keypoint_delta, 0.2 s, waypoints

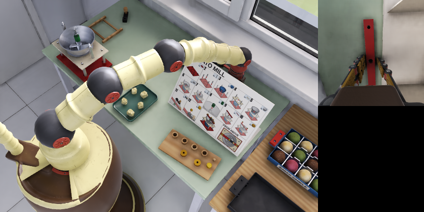R 344 1233 840, -1 100 0, -68 -1 -73, 40. Base. Camera 1254, 0 85 53, 100 0 0

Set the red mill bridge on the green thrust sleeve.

R500500500486499485516499516 B500500500
